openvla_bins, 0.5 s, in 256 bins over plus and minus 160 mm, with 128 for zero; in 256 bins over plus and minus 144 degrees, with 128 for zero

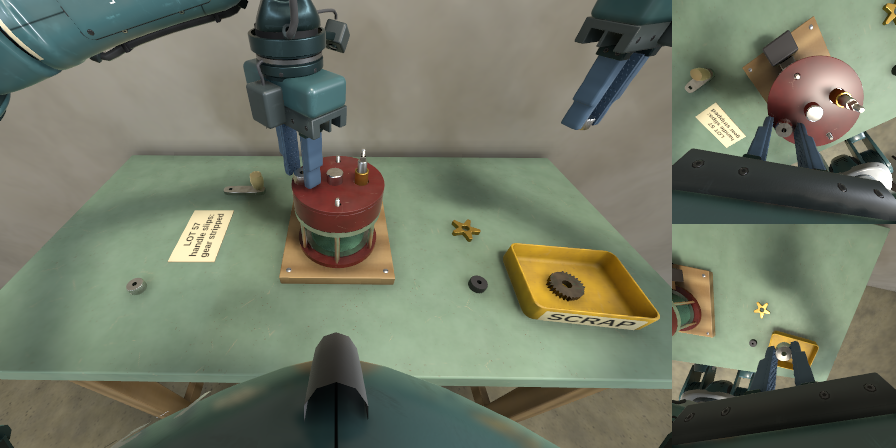R 294 -129 323, 0 70 72, 92 -28 27, 20. L -44 -69 355, 0 70 72, 70 51 -50, 30. Base. Head 0 46. Camera 358, 0 -70 -72

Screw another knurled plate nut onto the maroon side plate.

128 128 128 128 128 128 0 128 128 128 128 89 88 70 128 128 128 128 128
